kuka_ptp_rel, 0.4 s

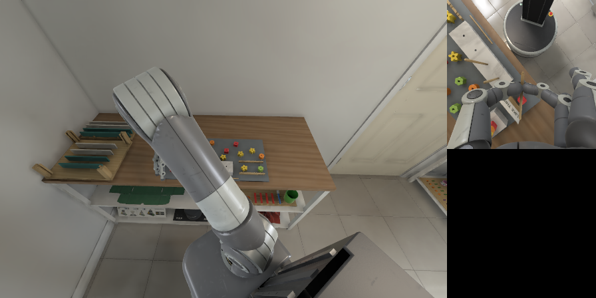R joints -23 32 -22 97 -19 89 -132, 520 37 154, -36 -9 -93, -24 97 0, 0, tips 0 -10 157, 30 101 173, 0 11 160, -30 100 174. Torso joints 702. Base. Head -33 49. Camera 5 115 788, 55 -36 -75, -55 -84 0

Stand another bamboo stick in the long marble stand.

PTP_REL {A1 3.96, A2 3.50, A3 -1.36, A4 -7.11, A5 -3.10, A6 16.61, A7 0.84}
